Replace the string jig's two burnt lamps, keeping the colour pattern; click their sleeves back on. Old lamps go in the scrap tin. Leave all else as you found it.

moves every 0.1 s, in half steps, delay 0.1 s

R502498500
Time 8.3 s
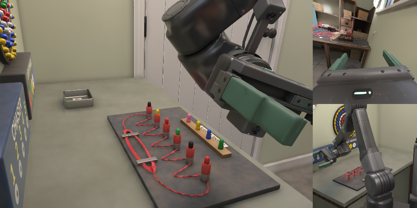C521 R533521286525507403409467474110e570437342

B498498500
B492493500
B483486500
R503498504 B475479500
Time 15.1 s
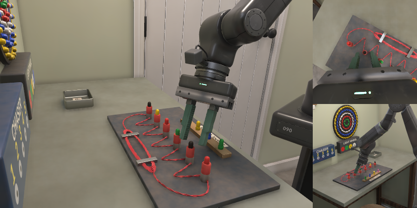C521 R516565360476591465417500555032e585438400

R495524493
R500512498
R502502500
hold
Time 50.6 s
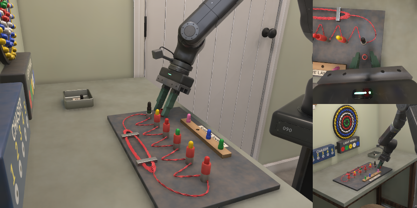C521 R500571420464591477447500585030e573440425

R463464475
R467472475
R476486483
R487496492
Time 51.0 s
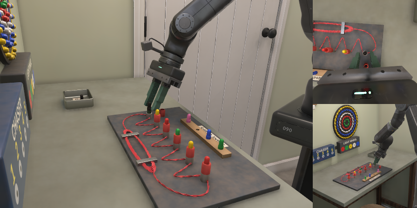C521 R493566415464591478447500585030e573440423

hold
hold
R504498499500500502470
hold
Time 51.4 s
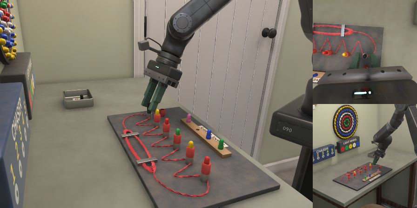C521 R492566415464590478447500585030e573440423

hold
hold
hold
hold
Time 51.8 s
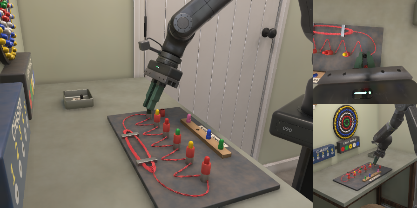C521 R492566415463590478447500585011e573440423

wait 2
R502490500
R502478500
R502460500
R497446504
R475444519500504500500
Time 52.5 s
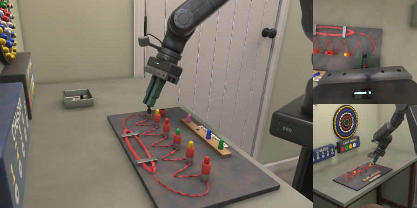C521 R493560415463590477447500585011e577438424

R449446533500508500500
R429466549498510502500
R418486556497512504500
R411496561499512504500
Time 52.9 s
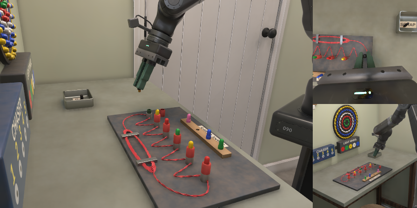C521 R480552423462590479452500588011e573440428

R411498561499512504500
R413498561499514504500
R413498561499514504500
R413498561499512504500
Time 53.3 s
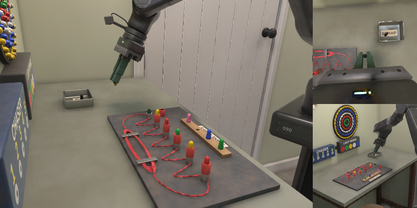C521 R461552436458589482461500592011e561449433

R411498561499512504500
R411498561499514504500
R416500557499514504500
R429512551499510504500
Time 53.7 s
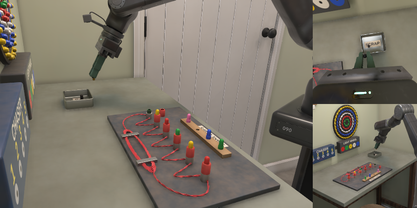C521 R442552449455588486470500595011e549463439

R444526541499508504500
R469530522
R491526507
R502512500
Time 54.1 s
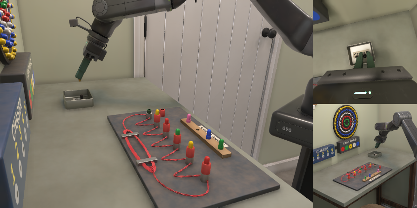C521 R431558456453588487474500597011e543472441

hold
hold
R498510498
R493526495
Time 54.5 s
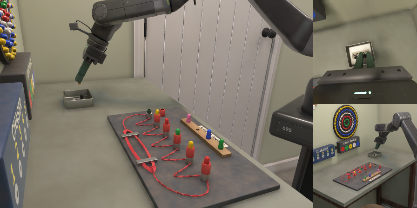C521 R431559456453587487474500597011e542473441

R493546495
R497556496
R500550498
R502532498500500500513
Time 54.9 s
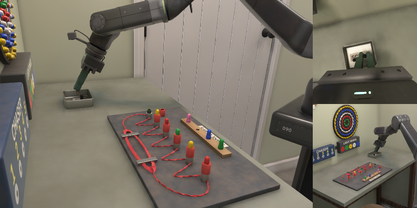C521 R430569456453587487474500597011e539479441

R502514500
hold
hold
hold
